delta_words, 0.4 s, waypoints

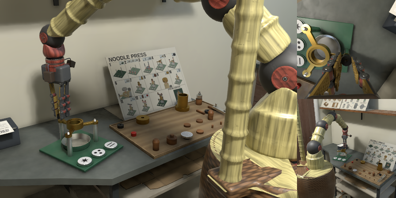R -322 443 1028, 1 100 0, -91 1 42, 25. Base. Camera 1372, 0 35 94, 100 -1 0

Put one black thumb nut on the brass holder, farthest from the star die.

R down 7 tipaway 0 close 25
